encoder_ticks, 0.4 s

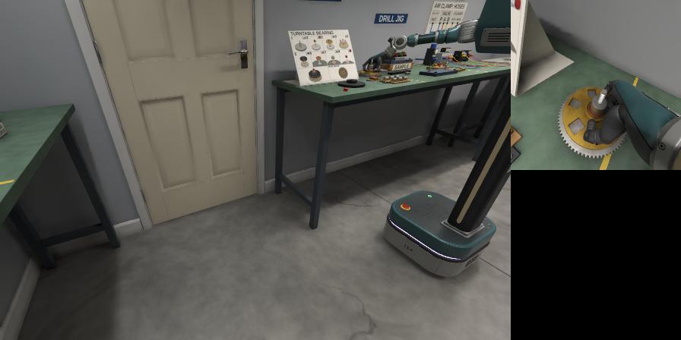R joints 73 36 -83 66 92 -39 18, 702 -94 870, -9 42 -90, 97 22 1, 26, tips 19 19 107, 17 76 107, 6 45 63, -10 42 56, -22 42 51. Torso joints 668. Base. Camera -438 1315 1100, 78 -38 -50, -45 -89 -2
2880,2458,1107,2798,3097,1602,2253,26,19,19,107,17,76,107,6,45,63,-10,42,56,-22,42,51,668,0,0,2048

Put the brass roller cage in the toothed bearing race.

2883,2462,1107,2807,3092,1596,2262,11,18,36,101,19,58,101,6,45,63,-10,42,56,-21,42,51,668,0,0,2048
